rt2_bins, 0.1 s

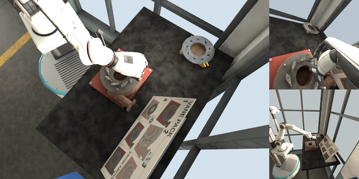R 628 255 77, -1 6 -100, 46 89 5, 0, tips 24 50 155, 26 80 157, 10 63 95, -14 59 84, -31 58 76. Base. Camera 940 62 881, -27 17 -95, 54 84 0

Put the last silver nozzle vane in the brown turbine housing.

0 128 128 124 129 132 129 254 128 129 128 128 128 128 128 128 128 128 128 128 128 128 128 128 128 128
